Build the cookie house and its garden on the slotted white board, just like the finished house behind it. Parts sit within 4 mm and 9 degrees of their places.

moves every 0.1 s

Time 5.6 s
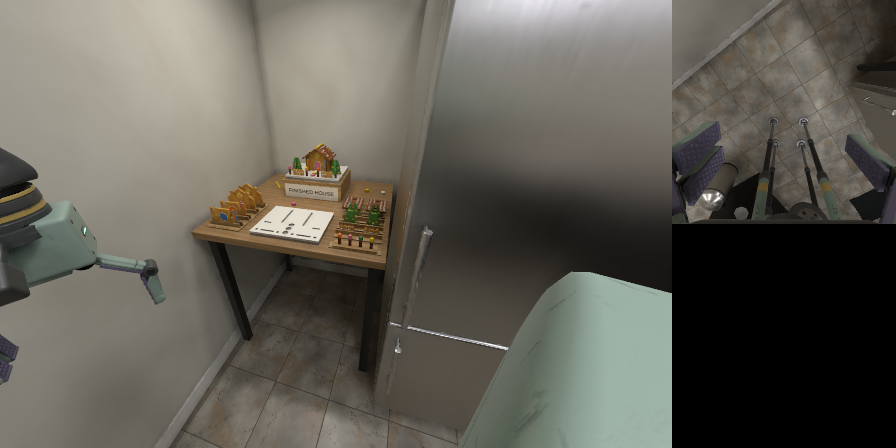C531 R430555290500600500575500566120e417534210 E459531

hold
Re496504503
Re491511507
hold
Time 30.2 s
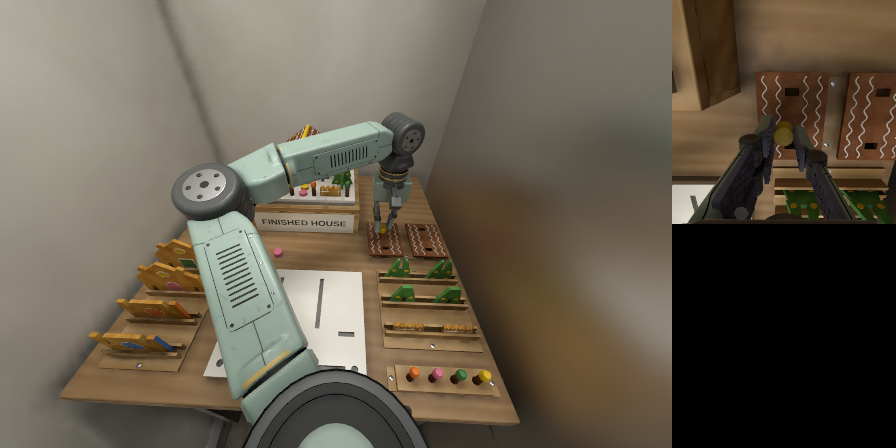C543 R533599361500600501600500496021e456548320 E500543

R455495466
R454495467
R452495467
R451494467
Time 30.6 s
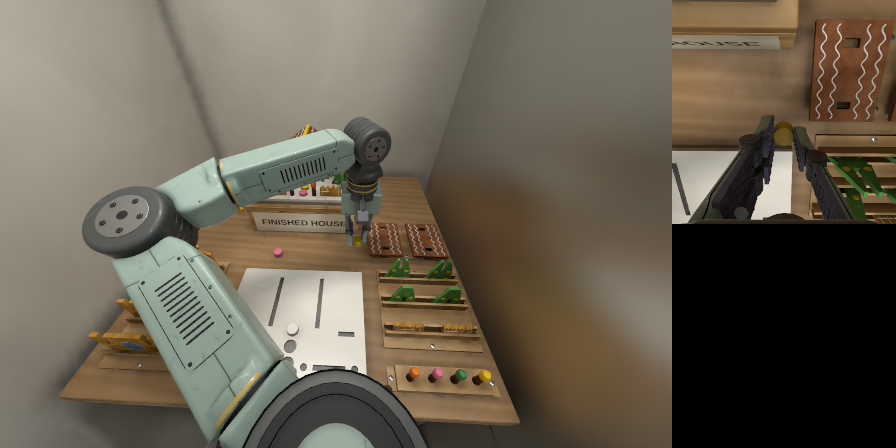C543 R513596348500600501600500496021e438548305 E500543

R453494468
R453496468
R454498469e471503449
R462503475e479494452
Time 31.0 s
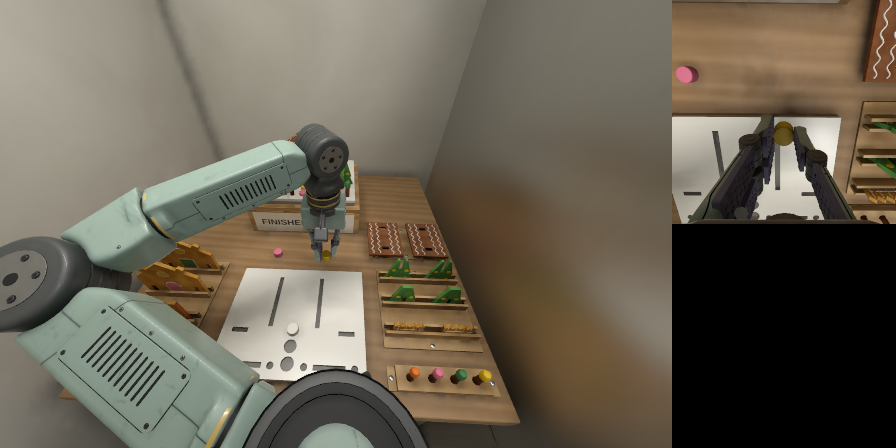C543 R494595334500600501600500496021e423550285 E500543

R472510481e486494461
R483512489
hold
hold
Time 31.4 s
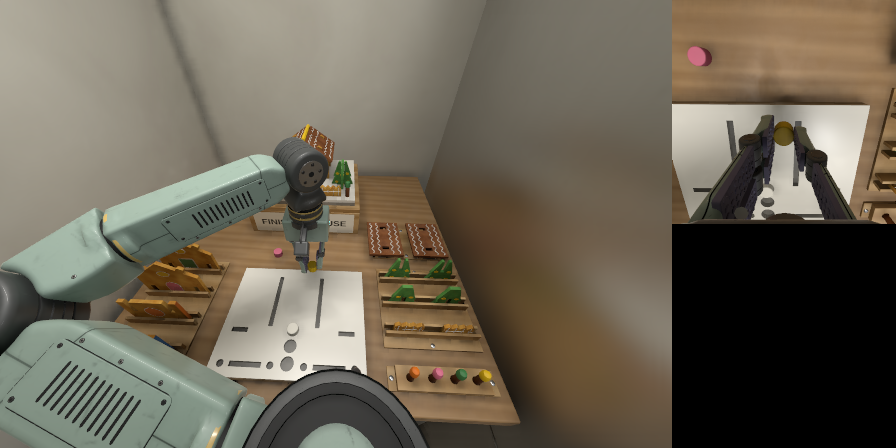C543 R488598330500600500600500496021e419550273 E500543

hold
R500500500
B495501500
B484504500
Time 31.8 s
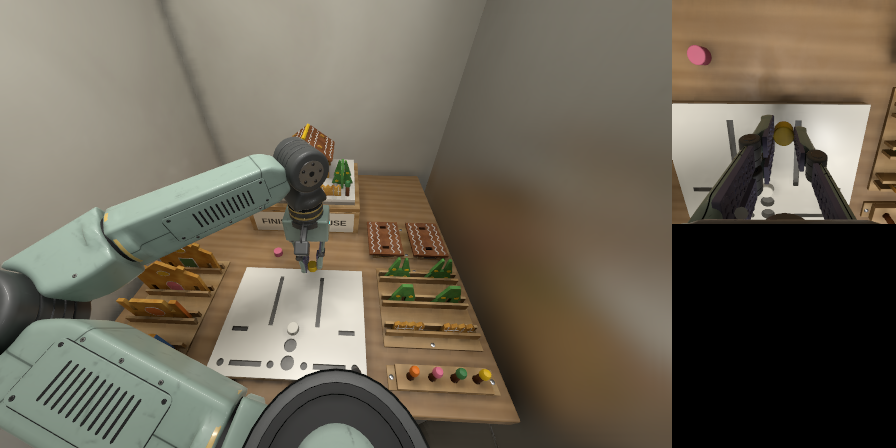C543 R488599330500600500600500496021e419550274 E500543

B469507500
B455510500
B446512501
B442513501
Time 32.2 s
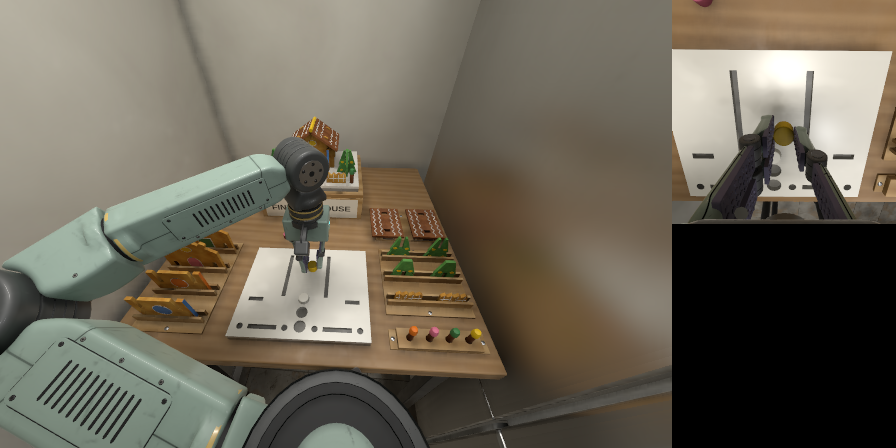C542 R488598331500600500600500496021e420550277 E500543

B446512500
B453511500
B465508500
B481505500
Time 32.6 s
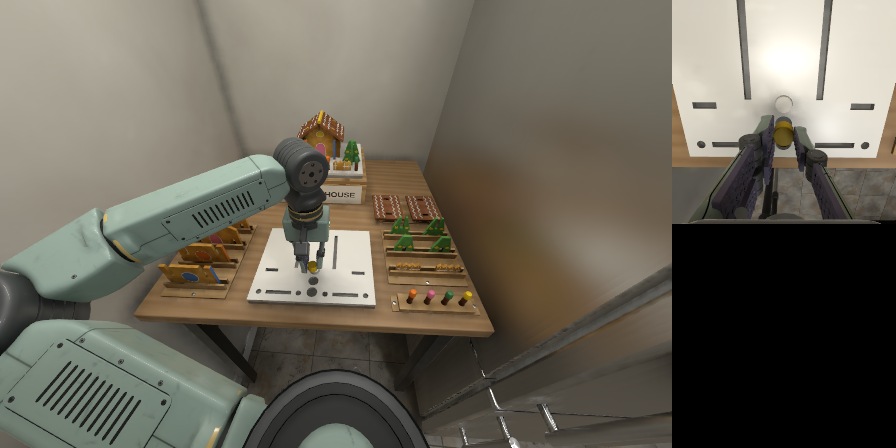C542 R488598331500600500600500496021e420550275 E500543

hold
hold
hold
hold
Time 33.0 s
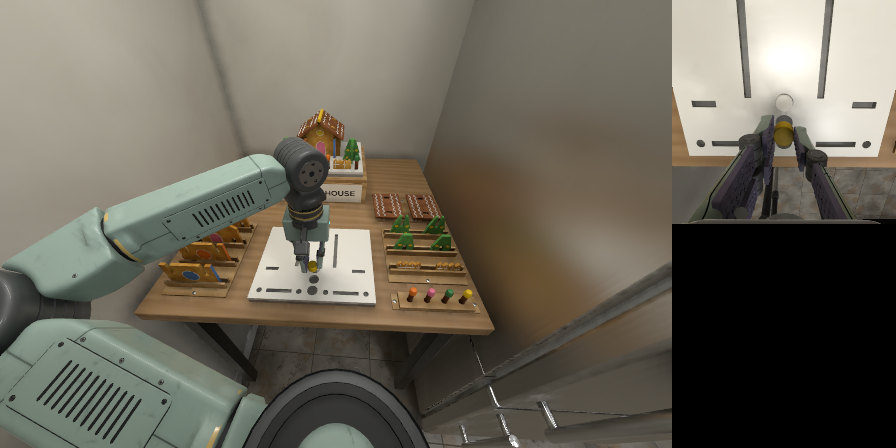C543 R488598330500600500600500496021e419550274 E500543

hold
hold
R500505499
R500510498
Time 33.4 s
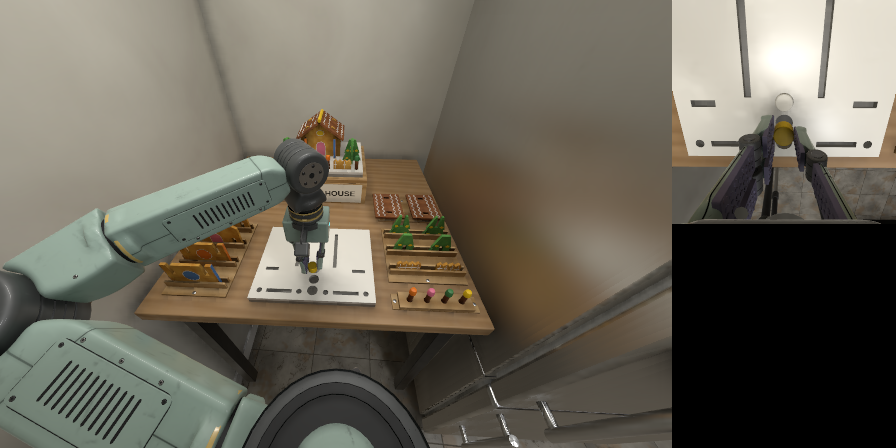C543 R488600330500600500600500496021e419550274 E500543

R500514497
R500514498
R500513498
R500512498
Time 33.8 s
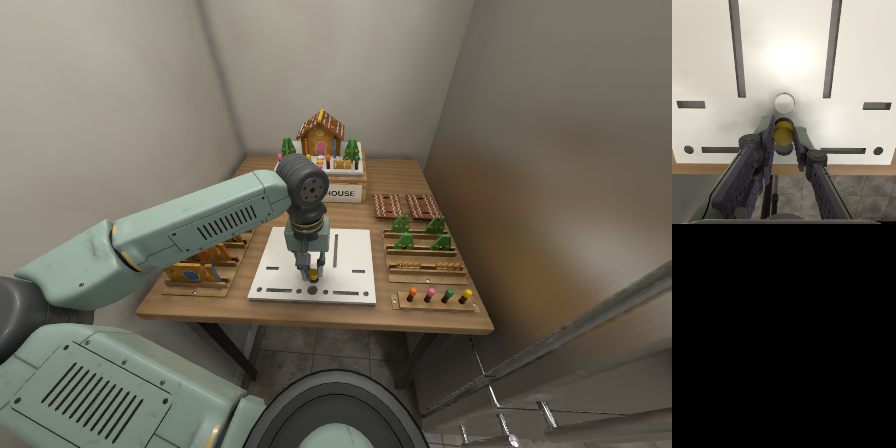C543 R488605329500600500600500496021e418553273 E500543

R500510499
R500508500
R500507500
R500505500
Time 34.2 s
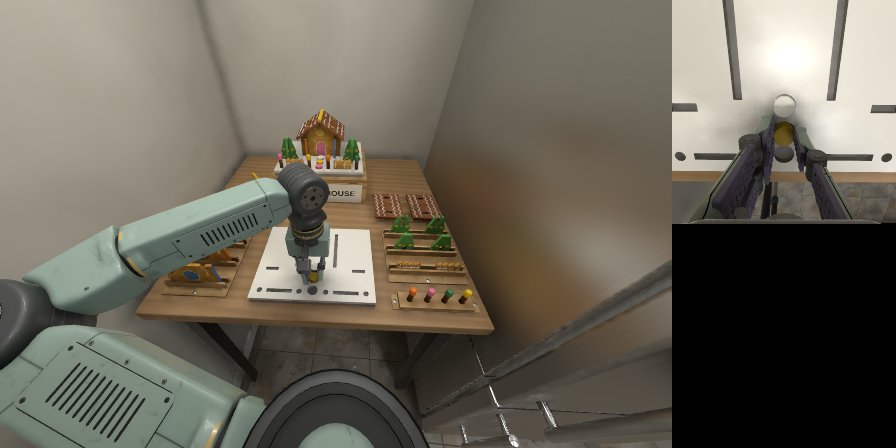C543 R488609329500600500600500496021e418555273 E500543

R500503500
hold
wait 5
R501499500
hold
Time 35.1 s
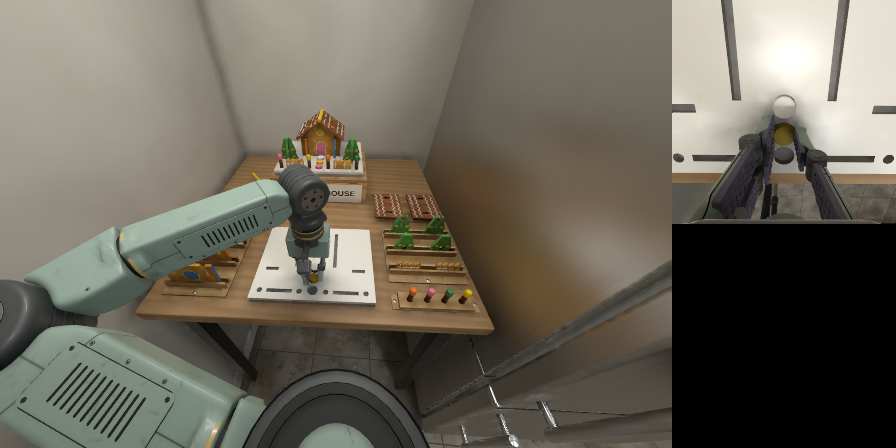C543 R488609329500600500600500496021e418555273 E500543

hold
hold
R500500500500501500514
hold
hold
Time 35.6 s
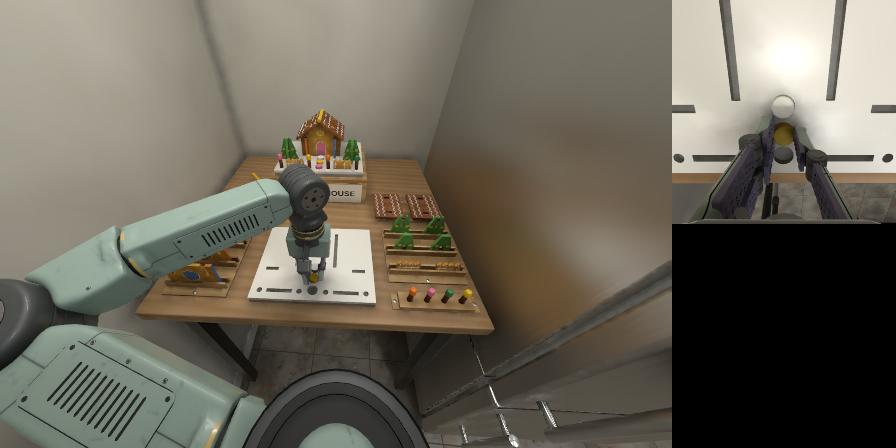C543 R489609329500600500600500495021e418555273 E500543

hold
hold
hold
hold
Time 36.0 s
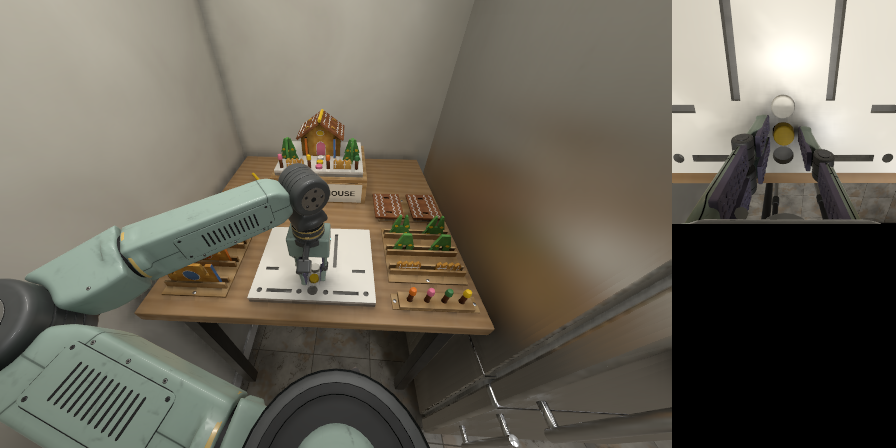C543 R489609329500600500600500495034e418555273 E500543

hold
R499495503
R497484510
R493481524500496500503
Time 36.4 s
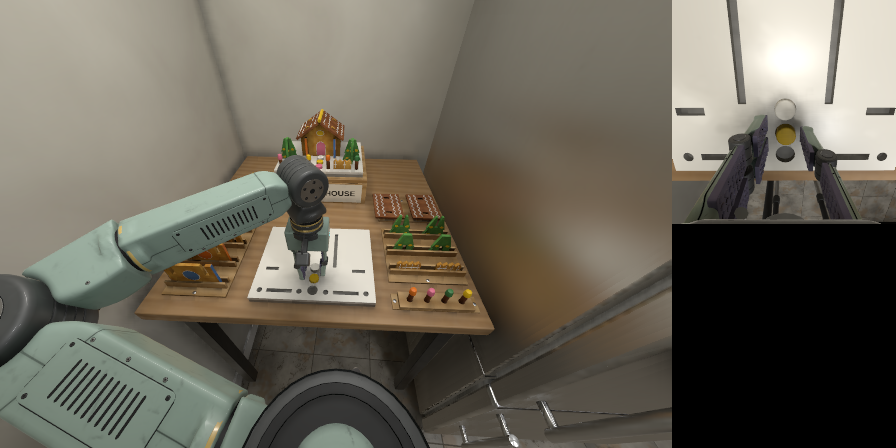C543 R488606331500600500600500495035e418554274 E500543

R488487541500489500500
R484495553500485500500
R483498557500484500500
R483499558501485501500
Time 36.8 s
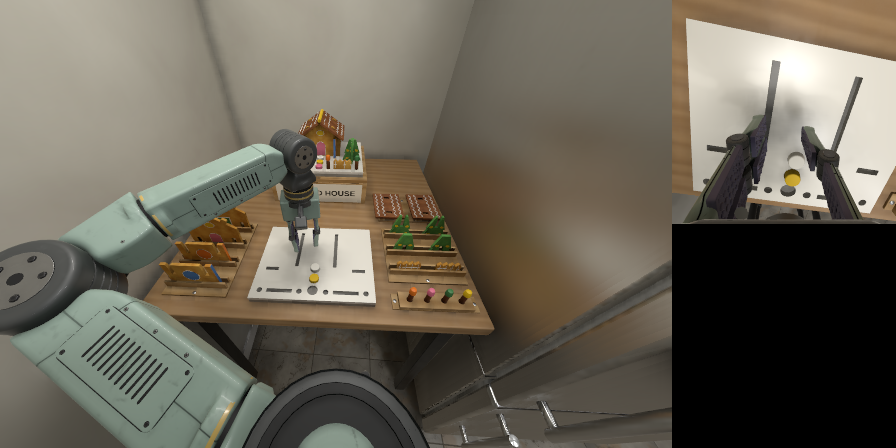C543 R481602354501600499599500516038e423552284 E500543

R483500557501486501500
R483500557501486500500
R483500558501486500500
R484502555501486501500
